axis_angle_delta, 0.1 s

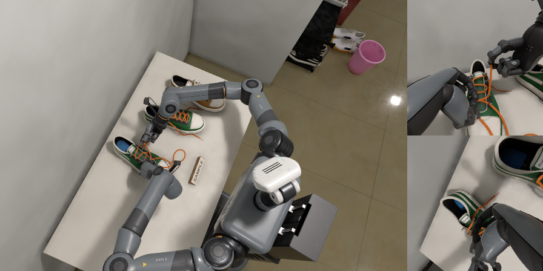R 556 -34 153, 2 97 -23, 15 -23 -96, 0, tips 17 40 107, 24 50 108, 6 45 63, -14 43 56. L 474 11 115, 15 -44 -88, -96 -26 -3, 0, tips 17 -39 107, 24 -50 108, 6 -44 68, -13 -41 61. Base. Camera 238 274 1452, 8 -35 -93, -86 -50 11

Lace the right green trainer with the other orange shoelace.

right position: 0.1 0.9 1.1; rotation: 0.29 -0.69 0.66 14.4; thumb: 0.1 0.4 -0.2; index: 0.0 -0.4 -0.3; middle: 0.0 0.0 0.0; ring: 0.0 0.0 0.0
left position: 0.0 0.0 0.0; thumb: 0.0 -0.1 -0.1; index: 0.0 0.1 -0.1; middle: 0.0 0.0 0.0; ring: 0.0 0.0 0.0
base: 0.0 0.0 0.0
